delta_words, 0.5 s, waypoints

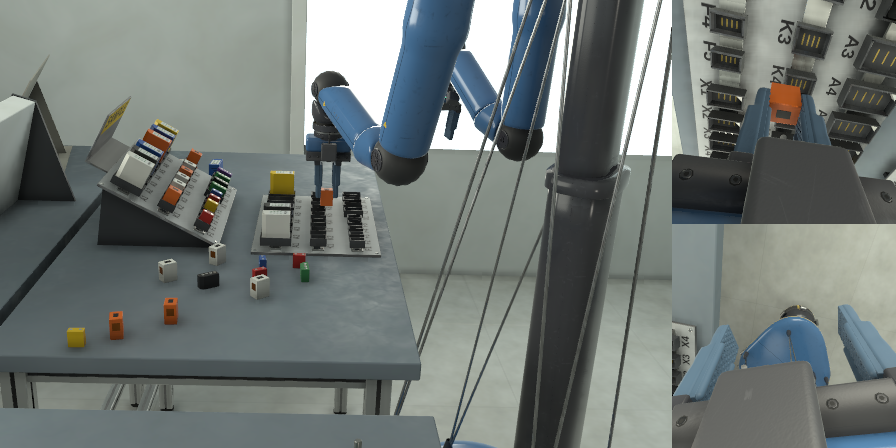R 251 445 1906, -9 98 18, 92 2 39, 94. L -2 516 1634, 0 100 -1, -100 0 -5, 26. Base. Camera 588, 1 34 94, 100 -4 0

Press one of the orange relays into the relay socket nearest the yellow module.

R right 0 L left 16 down 2 away 130 tipaway 1 cw 1 close 26 B500500500
